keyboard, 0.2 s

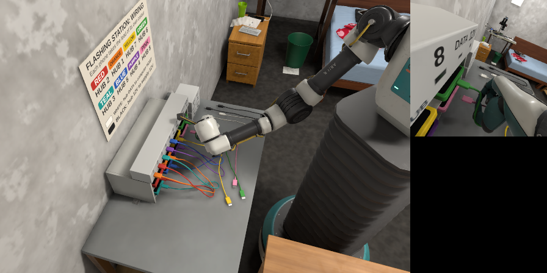R -22 937 815, -26 95 15, 35 -5 94, 0, tips 17 38 107, 19 50 108, 7 45 65, -10 42 58, -21 41 53. Base. Camera 1768, 0 76 65, 100 0 0

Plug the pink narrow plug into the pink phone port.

> a5 w1 k1 e2 middle 0 0 -1 ring 0 0 -1 little -1 1 -1
